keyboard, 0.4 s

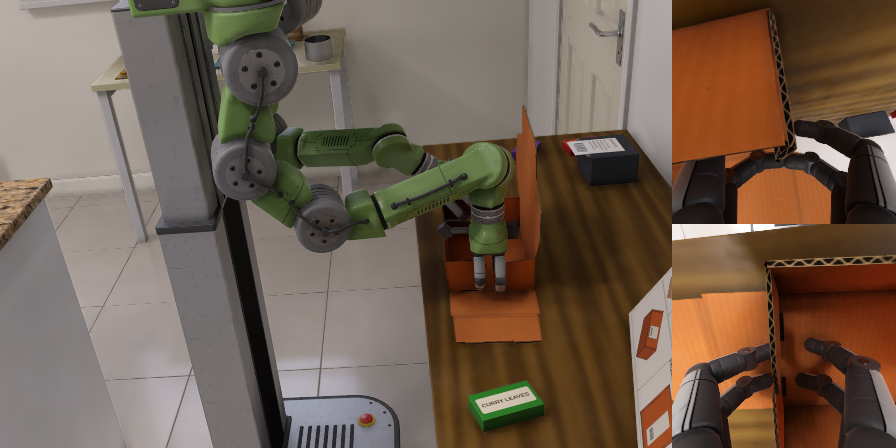R 206 833 1203, 0 100 1, 11 -1 99, 30, tips 18 -15 134, 18 31 145, -18 20 133, -18 -20 133. L 243 787 1427, 79 61 -8, 23 -17 96, 7, tips 19 15 129, 18 -9 125, -18 -5 128, -18 6 127. Base. Camera 849, -5 49 87, 99 11 0

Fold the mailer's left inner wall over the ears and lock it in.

R> z14 thumb 0 -4 -2 index 0 -37 -15 middle 0 0 -1 L> x7 index 0 0 1
